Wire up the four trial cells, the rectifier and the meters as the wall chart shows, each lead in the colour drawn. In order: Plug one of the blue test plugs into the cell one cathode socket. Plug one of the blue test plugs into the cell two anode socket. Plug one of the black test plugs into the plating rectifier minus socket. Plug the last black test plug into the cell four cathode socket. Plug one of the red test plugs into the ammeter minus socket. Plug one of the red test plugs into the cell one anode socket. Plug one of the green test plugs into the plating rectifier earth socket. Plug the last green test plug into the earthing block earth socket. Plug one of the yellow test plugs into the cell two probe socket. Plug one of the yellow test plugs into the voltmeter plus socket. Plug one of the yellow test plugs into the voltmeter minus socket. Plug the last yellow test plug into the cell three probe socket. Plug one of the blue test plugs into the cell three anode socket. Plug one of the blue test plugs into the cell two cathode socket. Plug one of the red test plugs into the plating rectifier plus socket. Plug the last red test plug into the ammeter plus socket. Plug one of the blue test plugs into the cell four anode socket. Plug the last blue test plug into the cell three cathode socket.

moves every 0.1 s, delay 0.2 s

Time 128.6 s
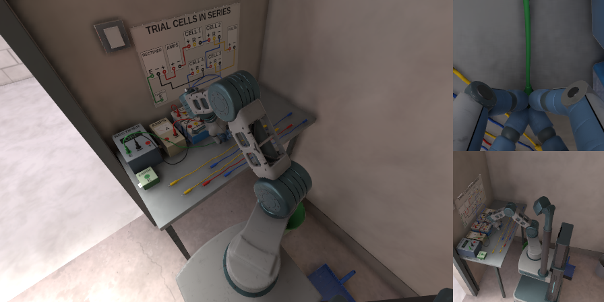C550 R500666413539590521536464586004t500487656i514500656m500510655r490500655e505568351 E466550

R500496500t500514492i478500487m500482489r519500488
R500488500t500523485i466500475m500470477r531500477
R500479498500500501500t500530478i457500463m500462466r539500465
R499472495500501503500i457500462m500463466
R496466490500501505500
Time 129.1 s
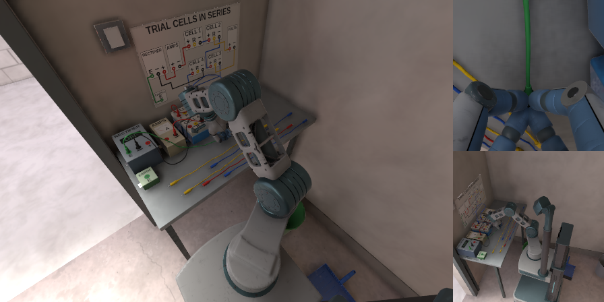C550 R500664413539590521536464586003t500487656i513500656m500509654r491500654e505567350 E466550

R492461484500501508500e522483477
R488456478500502511500
R485451474500503514500
R482450471499503516500
R482451468498503517500
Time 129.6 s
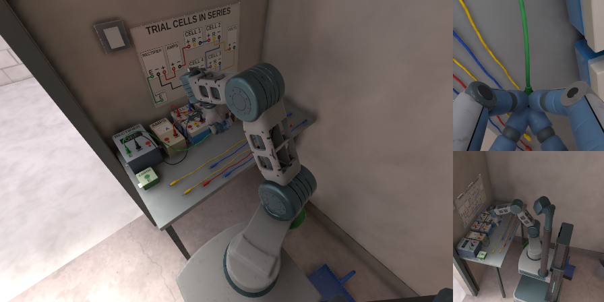C550 R495643405526594521543469585002t500487656i513500656m500508654r492500654e515559340 E466550

R481453465498503517500
R478457462498504518500
R475463459498504519500
R474469455498503519500
R472476452497503519500
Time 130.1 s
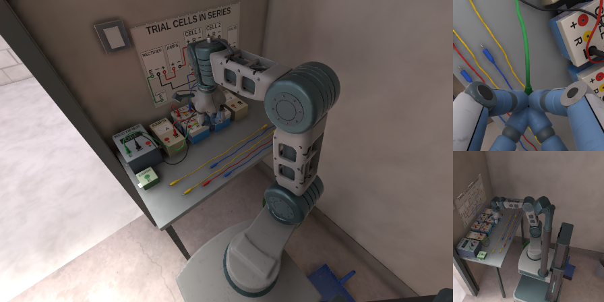C550 R484618386496598519555486582002t500487656i513500656m500508654r492500654e533550323 E466550

R469484449496503519500
R468492447496503519500
R467499447496503519500
R464506451495503520500
R461514457495503521500e512500489
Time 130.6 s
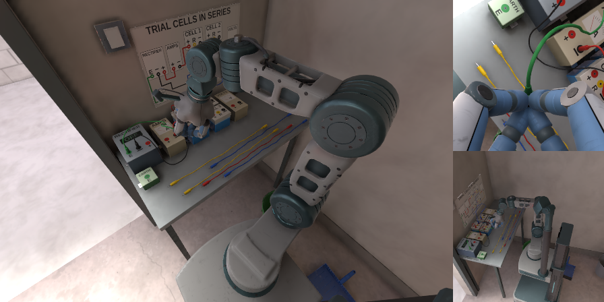C550 R468609360465592516561509579002t500487656i513500656m500508654r492500654e548548309 E466550

R458525468494502522500
R458536483494502523500
R459544502494503522500
R464547516495502520500
R469546520495502518500
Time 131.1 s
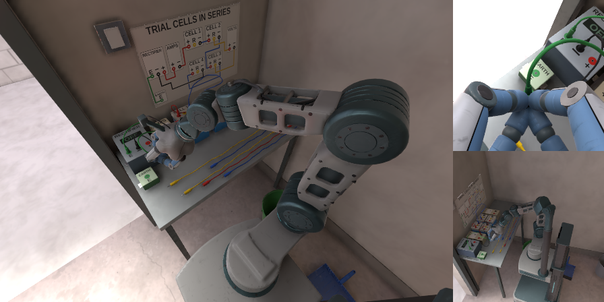C550 R449618344437577511557535575002t500487656i513500656m500508654r492500654e551548306 E466550

R473544521496502516500
R477540517497501513500
R481537513497501510500
R485532510498501508500
R488528505499501506500e475523524
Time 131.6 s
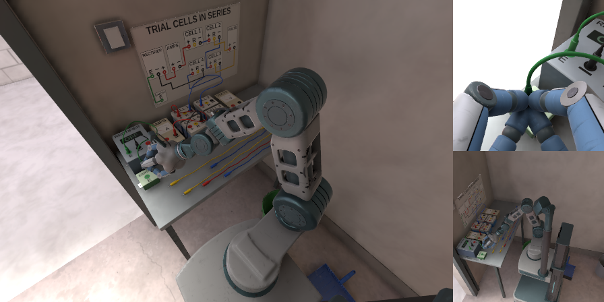C550 R432641352418557507545556569002t500487656i513500656m500508654r492500654e529553324 E466550

R491523502499501504500e482521516
R494516500
R497510500500500501500
R498505501500500501500
hold
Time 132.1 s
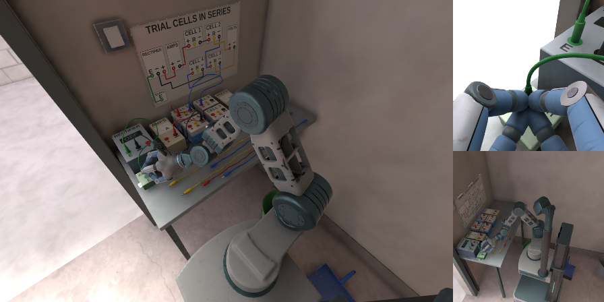C550 R426654355413549507541562567002t500487656i513500656m500508654r492500654e517563335 E466550

hold
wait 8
R499501500501500500500
R498502500502500500500
R498503499
R499503500
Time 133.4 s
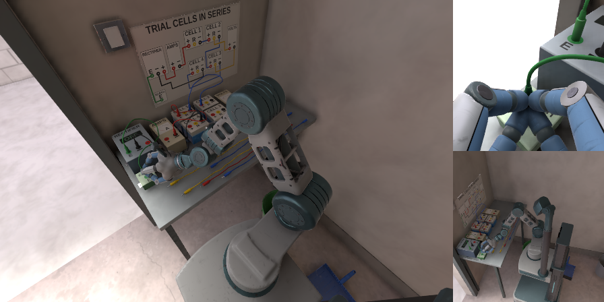C550 R426655355413548507540562567002t500487656i513500656m500508654r492500654e516564336 E466550

R500504500
R501503500
R500503500
R500502500
R500502500
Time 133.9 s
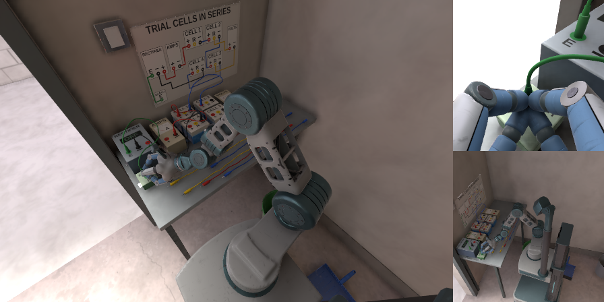C550 R425657355413548508540562568002t500487656i513500656m500508654r492500654e515565336 E466550

R500502500
hold
hold
hold
R502499499499500494500t500532475i455500457m500461461r540500460
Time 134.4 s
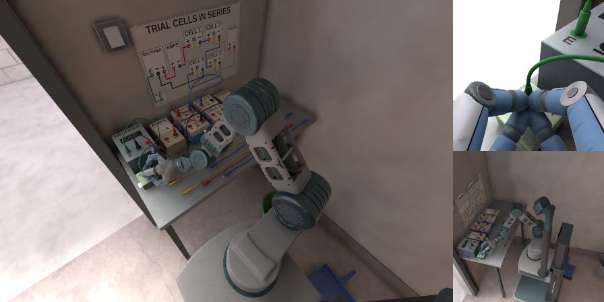C550 R425657355413548508540562568002t500487656i513500656m500508654r492500654e514565337 E466550

R503498499499500488500t500534473i453500454m500459458r542500457
R503498500499500485500t500534472i453500452m500459457r542500456
R503499500499500486500
R504502500499500491500
R503504500
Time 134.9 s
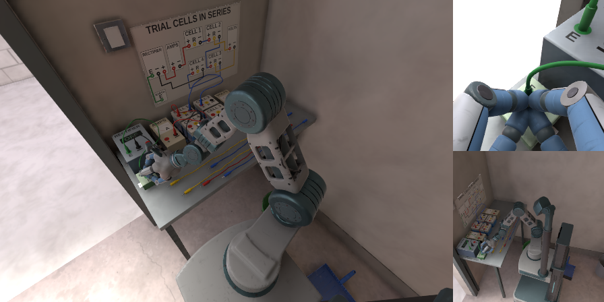C550 R426657355421561507549555567002t500487656i513500656m500508653r492500654e515560333 E466550

R503506500
R503508500
R503510500
R503510500
R504509500
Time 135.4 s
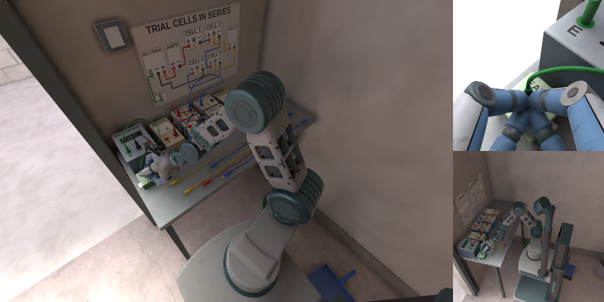C550 R426658355424564507551554567002t500487656i513500656m500508653r492500654e515559332 E466550

hold
hold
R504509500
R505510500
R506510500
R507511500
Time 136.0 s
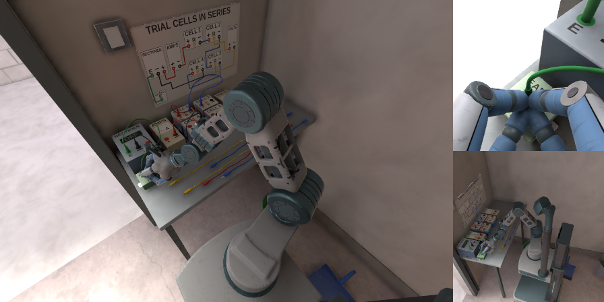C550 R426659355423563507550554567002t500487656i513500656m500508653r492500654e514560333 E466550

R506511501
R504510502
R503508501
R504506500
hold
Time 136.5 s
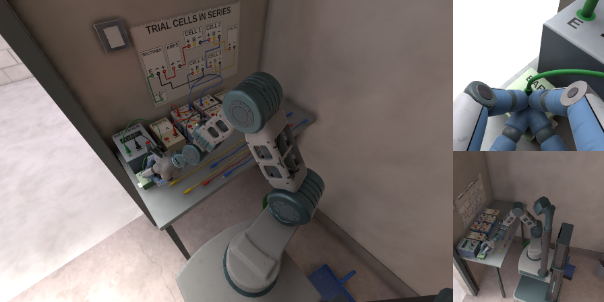C550 R427660355423563507550554567002t500487656i513500656m500508653r492500654e514560334 E466550

hold
R504508500
R504509500
R503506500
R502503500499500498500
R501501500500500499500
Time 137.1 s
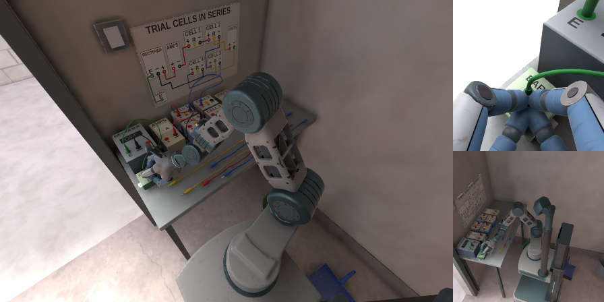C550 R426660355423563507550554567002t500487656i513500656m500508653r492500654e514561334 E466550

R500499499500500500500i453500452m500459458
Rt500527481i461500467m500468472r533500471
Rt500509494i483500489m500490493r511500492
R500499500t500496500i503500500m500508503r492500502
Rt500494502i506500502m500510504r490500504
Rt500494502i506500502r492500503
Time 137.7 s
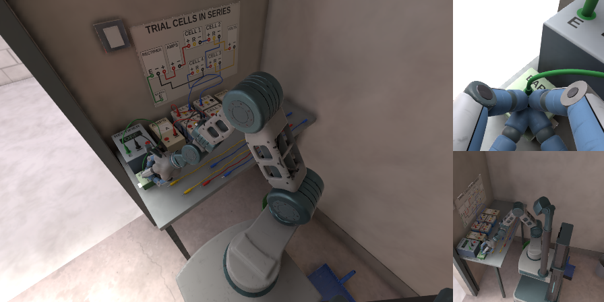C550 R427660355423564507551554567002t500487656i513500656m500508653r492500654e514560333 E466550

Rt500495502i506500502
R500500500t500497501i504500501m500504502r495500502
R500499500t500501500i501500500m500505502r495500502
R500498500i499500500r495500502
R501497500t500499499i501500499m500507501r493500501
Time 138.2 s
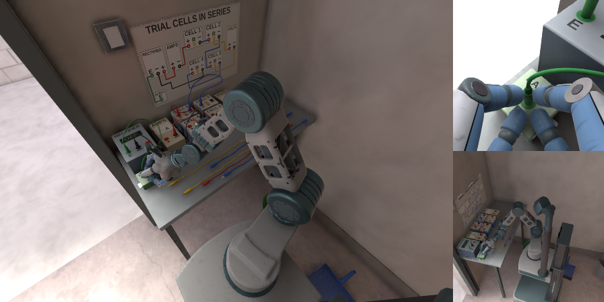C550 R427659355423564507551554567018t500479658i520500658m500516657r484500656e514560333 E466550

R508494499501498500500t500498500i501500500m500506501r493500501
R515491498503496499500i501500500m500502500r496500500
R520486498508491497500m500499499r501500499
R521482498513485494500
R521478499517479492500
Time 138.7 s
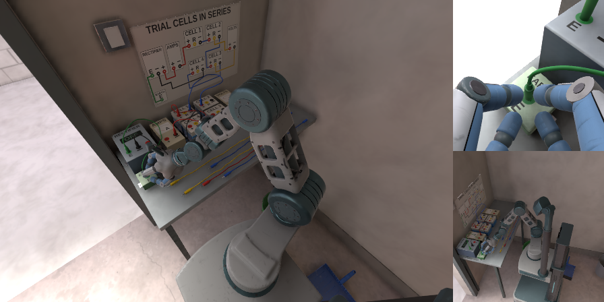C550 R430657354423564506549552570025t500479658i521500658m500523658r476500658e518558332 E466550

R522477499519474491500m500499500
R524477500521469490500r501500500
R528478501523465490500
R532482502523462491500
R534485502521461493500
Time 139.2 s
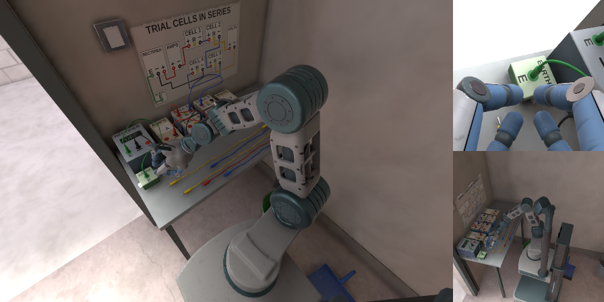C550 R442646354432573498520521596024t500479658i521500658m500521657r478500657e531552325 E466550

R536490503520460494500
R537494504519459495500
R537498504517458496500
R536502504515458497500
R530507502513461498500
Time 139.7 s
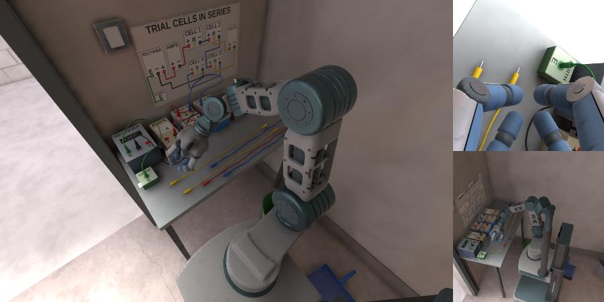C550 R459639355445583487458486590023t500479658i521500658m500521657r479500657e539551322 E466550

R522512500511464499500
R510519496508469500500
R500523493506475500500e490510513
R494522492504482500500
R494518493503488500500
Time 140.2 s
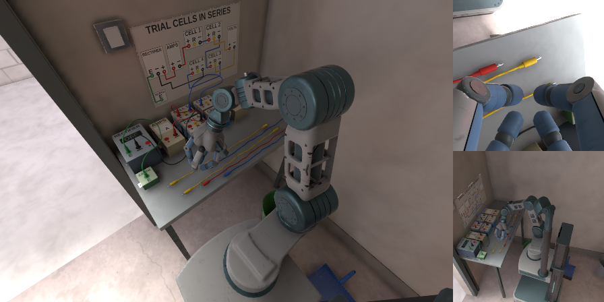C550 R475644355462589474410470531023t500479658i521500658m500521657r479500657e539552327 E466550

R495511497501493500500
hold
hold
hold
R496502497
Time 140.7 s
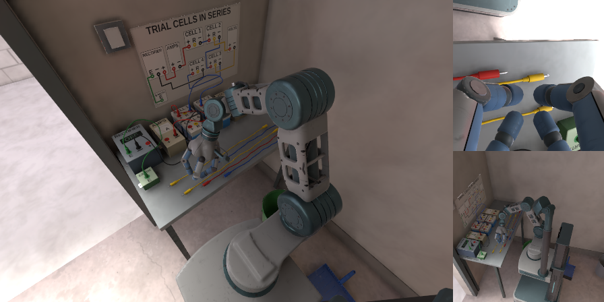C550 R473652352467590470405469510023t500479658i521500658m500521657r479500657e535556331 E466550

R492505493501501500500
R488508489
R486509487
R484510487
R485512488
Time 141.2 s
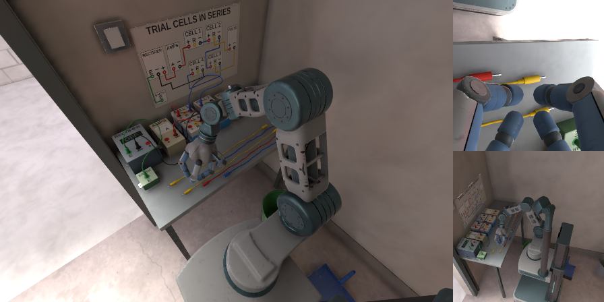C550 R470654350467590471406469511023t500479658i521500658m500521657r479500657e533556330 E466550

R490514491
R495515495
R497515498
R499514500
R500512501
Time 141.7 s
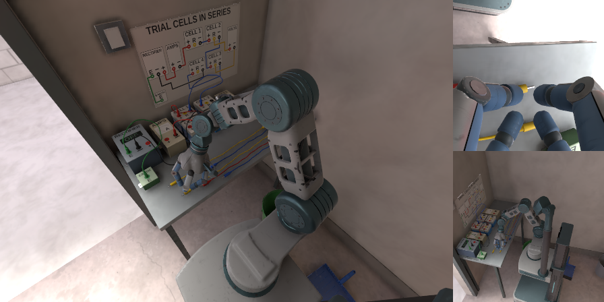C550 R464661344467590471406469511023t500479658i521500658m500521657r479500657e528557331 E466550

R501510500t500505500i495500500m500495500r504500500
R500507500
R500505500t500506500i495500500m500495500r505500500
R500504500t500501500i499500500m500499500r501500500
R500503500t500505498i493500497m500493497r506500497
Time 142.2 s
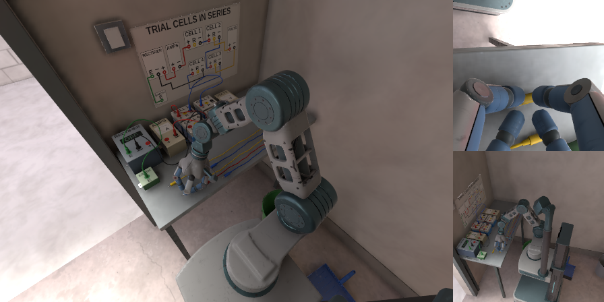C550 R464667344467590471406469511019t500481658i519500658m500519658r480500657e525559333 E466550

R500502500t500508496i487500494m500487494r512500495
R500502500t500506497i491500496m500491496r509500496
R500502500t500503498i496500498m500496498r505500498
R500503500500501500500t500504498i496500498m500496498r506500497
R500504500t500505498i494500497m500495497r507500496
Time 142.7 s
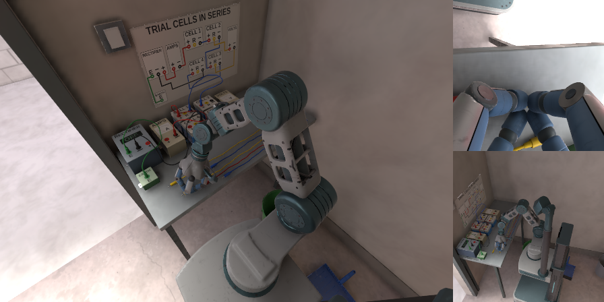C550 R463668344467590471406469511005t500487656i511500655m500510655r486500656e525560334 E466550

R500505500t500506497i492500495m500493496r509500495
Rt500508496i489500494m500490494r512500494
Rt500511494i485500491m500486491r516500491
Ri484500491m500485491r518500490
hold
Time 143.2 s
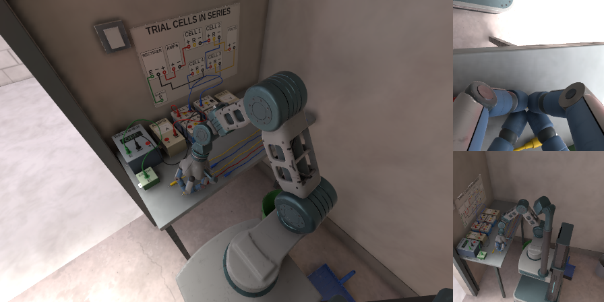C550 R463669344467590472406469512003t500487656i510500655m500510654r486500655e525560334 E466550

Ri485500491
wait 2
R500502500
R500499500
R500496500
R500493499t500510495i488500493m500489494r515500492
R500494499t500506498i494500497m500495498r509500496
R500498500t500504498i496500498m500497498r507500497
Rm500496498
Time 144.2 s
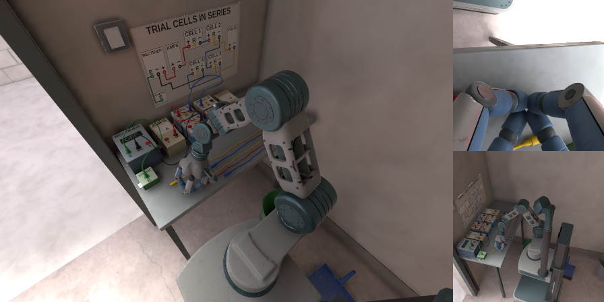C550 R463667344467590472406469512003t500487656i510500655m500509654r486500656e526559333 E466550

hold
hold
hold
hold
hold
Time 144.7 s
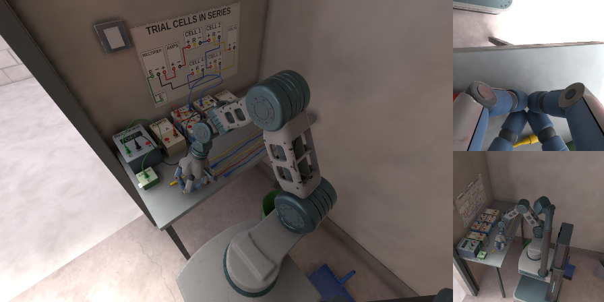C550 R463666344467590472406469512004t500487656i511500656m500511655r485500656e526559333 E466550

R500492500501499500500t500506497i492500496m500493496r510500495
R500484500t500511494i485500491m500486491r517500490
R500476501502498501500t500514492i481500488m500482489r521500487
R501471506504497502500m500482489
R503469518509494504500
R506471531514490505500
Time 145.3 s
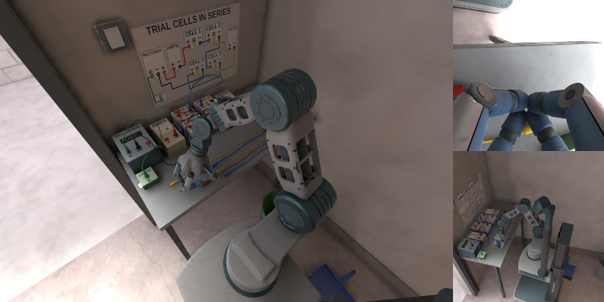C550 R464660344467590473406468510003t500487656i510500655m500509654r486500656e528556330 E466550

R508473543519486506500
R508475550522484506500t500515491i480500486m500481487r524500485
R509478554524483505500t500518489i475500483m500476484r528500481
R510481555525483504500t500521486i471500478m500472479r533500476
R510483555526483503500t500524484i468500474m500469475r537500472
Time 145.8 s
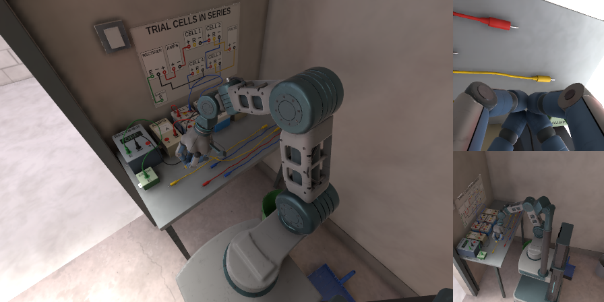C550 R466647360462592488409461485002t500487656i509500655m500509654r485500656e536553325 E466550

R509483555526484502500t500527481i464500469m500466470r540500467
R509485556526484501500t500529478i461500464m500463466r543500462e505506505
R510487556526484500500
R510489556527485499500
R509490558527486498500
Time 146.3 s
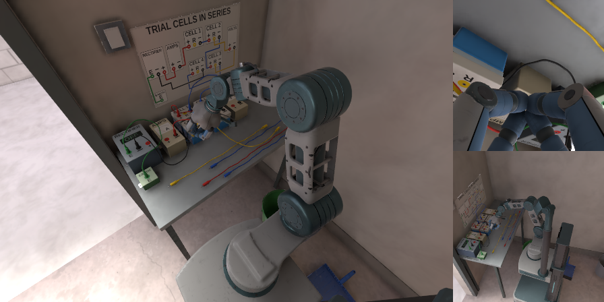C550 R471636393454587519425474439000t500488656i509500654m500508654r486500656e539554326 E466550

R509492558527486496500
R509493557527487495500
R509495557528487495500
R508498557528488494500
R507502553526490494500
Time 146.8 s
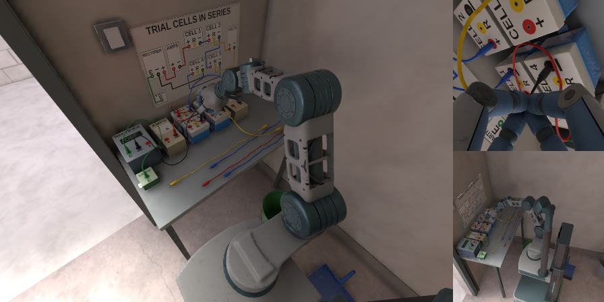C550 R475630424450574545446513417000t500488655i509500654m500507654r486500656e539558335 E466550

R504506546523492494500
R502513536520494494500
R499519528517495495500e496522519
R496522517512497497500e496521513
R495523509508498498500
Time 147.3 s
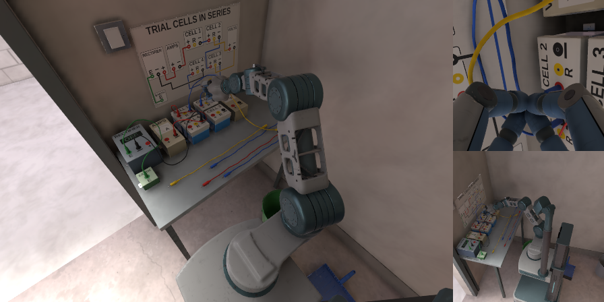C550 R478631449447557563463551422000t500488655i509500654m500507653r486500656e538567348 E466550

R495519504505499498500
R496515503503499499500t500525483i466500472m500468474r538500470
R497508501t500520487i473500479m500475481r532500477
Rt500515491i480500486m500482487r525500484
Rt500513493i483500489m500485490r522500487
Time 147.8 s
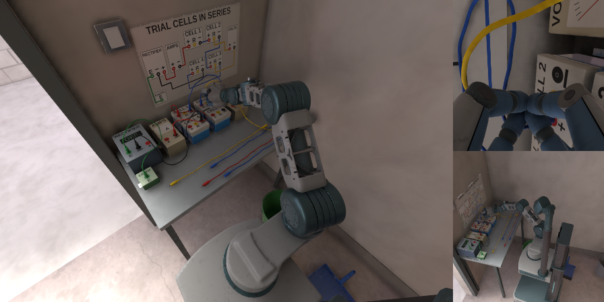C550 R477641456446549569470566431000t500488656i509500655m500508654r486500656e536575354 E466550

Rm500484490
hold
R499503500501500499500
R498505499502500498500
R498506499
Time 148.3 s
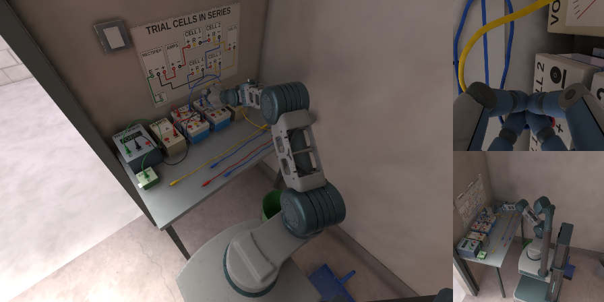C550 R476642456446548569470566431002t500488656i510500655m500508654r486500656e536575354 E466550

R500504500
R501504501
R500503500
R499503500
R500502500t500515491i480500486m500481487r524500485
